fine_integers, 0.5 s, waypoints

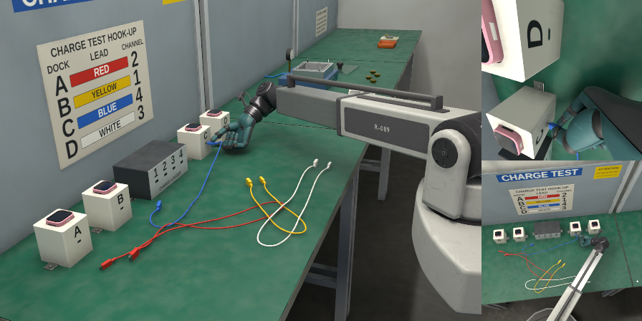R 657 -481 47, 73 69 -2, 2 -5 -100, 0, tips 18 43 122, 16 59 122, 7 33 70, -8 29 64, -17 31 56. Base. Camera 344 895 590, 15 -90 -40, -99 -15 -3
65726,-48114,4742,-15178,6091,-6665,0,1783,4266,12190,1616,5941,12162,690,3302,7046,-815,2898,6417,-1706,3135,5649,0,0,0

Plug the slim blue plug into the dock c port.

66222,-47975,4784,-15105,6589,-7308,0,2168,6880,10785,2101,3255,11067,676,3258,7037,-806,2954,6280,-1629,3142,5730,-1,-35,-1
